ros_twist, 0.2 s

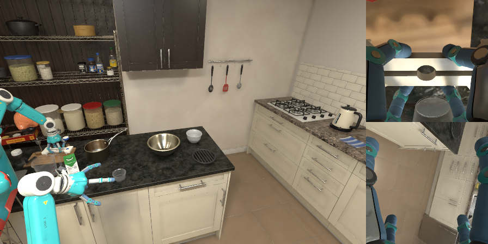R 461 -119 343, 69 38 -61, 70 -55 45, 126, tips 0 -73 123, 72 0 123, 0 72 123, -72 0 123. L 203 658 86, 0 0 -100, 90 44 1, 52, tips 0 33 122, 33 0 122, 0 -33 122, -33 0 123. Base. Camera 509 -753 886, 40 80 -44, 90 -44 1

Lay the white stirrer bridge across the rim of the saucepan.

right_twist: {linear: {x: 0.000, y: 0.000, z: 0.000}, angular: {x: 0.00, y: 0.00, z: 0.00}}
right_gripper: {position: 0.126}
right_thumb: {thumb_x: 0.000, thumb_y: 0.000, thumb_z: 0.000}
right_index: {index_x: 0.000, index_y: 0.000, index_z: 0.000}
right_middle: {middle_x: 0.000, middle_y: 0.000, middle_z: 0.000}
right_ring: {ring_x: 0.000, ring_y: 0.000, ring_z: 0.000}
left_twist: {linear: {x: 0.173, y: -0.073, z: 0.105}, angular: {x: 0.01, y: 0.00, z: -0.61}}
left_gripper: {position: 0.038}
left_thumb: {thumb_x: 0.000, thumb_y: 0.000, thumb_z: 0.000}
left_index: {index_x: 0.000, index_y: 0.000, index_z: 0.000}
left_middle: {middle_x: 0.000, middle_y: 0.000, middle_z: 0.000}
left_ring: {ring_x: 0.000, ring_y: 0.000, ring_z: 0.000}
cmd_vel: {linear: {x: 0.000, y: 0.000}, angular: {z: 0.00}}
